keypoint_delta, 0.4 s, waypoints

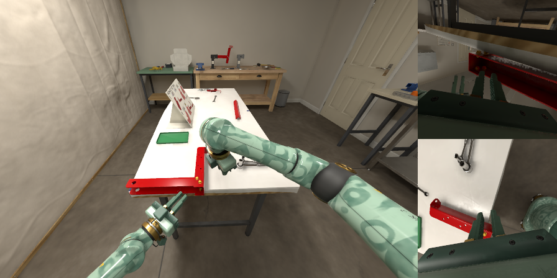R 52 392 362, 15 95 27, 50 16 -85, 17. L -105 494 313, 57 -2 82, -82 -5 56, 14. Base. Head 0 35. Camera 532, 0 57 82, 100 0 0

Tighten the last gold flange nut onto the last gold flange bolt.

R589510471465475544496474580 L498490495490479503479521516 B500500500
